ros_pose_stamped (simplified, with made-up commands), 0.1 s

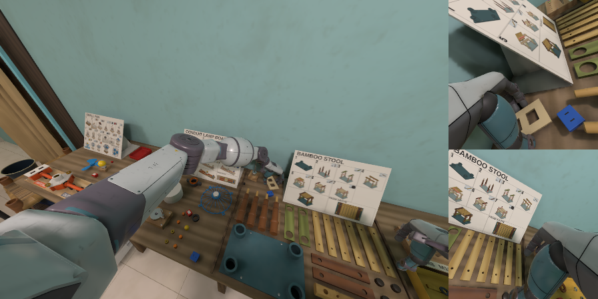R 487 -427 1024, 0 0 -100, 94 -34 1, 50, tips 22 10 153, 22 106 154, 9 54 93. L 831 -41 820, 0 0 -100, -44 90 0, 58, tips 21 -17 153, 34 -96 155, 9 -94 154. Base. Camera 126 29 1551, 76 27 -60, 34 -94 0
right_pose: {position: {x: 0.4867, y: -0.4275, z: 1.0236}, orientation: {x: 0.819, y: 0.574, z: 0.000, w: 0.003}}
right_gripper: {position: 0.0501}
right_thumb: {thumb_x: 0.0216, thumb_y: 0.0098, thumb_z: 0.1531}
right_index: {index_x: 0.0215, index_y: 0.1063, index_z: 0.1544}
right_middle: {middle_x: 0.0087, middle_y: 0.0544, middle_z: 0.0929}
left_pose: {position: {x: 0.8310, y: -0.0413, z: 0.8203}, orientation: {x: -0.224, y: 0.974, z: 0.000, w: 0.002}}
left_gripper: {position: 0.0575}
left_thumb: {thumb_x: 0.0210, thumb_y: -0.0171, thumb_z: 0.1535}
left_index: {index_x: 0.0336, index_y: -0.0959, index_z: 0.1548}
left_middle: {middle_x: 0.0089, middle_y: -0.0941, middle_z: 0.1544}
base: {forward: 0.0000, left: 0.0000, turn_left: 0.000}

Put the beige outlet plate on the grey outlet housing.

right_pose: {position: {x: 0.4872, y: -0.4275, z: 1.0237}, orientation: {x: 0.819, y: 0.574, z: 0.000, w: 0.003}}
right_gripper: {position: 0.0498}
right_thumb: {thumb_x: 0.0216, thumb_y: 0.0099, thumb_z: 0.1531}
right_middle: {middle_x: 0.0087, middle_y: 0.0536, middle_z: 0.0929}
left_pose: {position: {x: 0.8311, y: -0.0412, z: 0.8191}, orientation: {x: -0.224, y: 0.975, z: -0.001, w: 0.002}}
left_gripper: {position: 0.0413}
left_thumb: {thumb_x: 0.0220, thumb_y: -0.0172, thumb_z: 0.1535}
left_index: {index_x: 0.0336, index_y: -0.0920, index_z: 0.1548}
left_middle: {middle_x: 0.0089, middle_y: -0.0942, middle_z: 0.1545}
base: {forward: 0.0000, left: 0.0001, turn_left: 0.000}
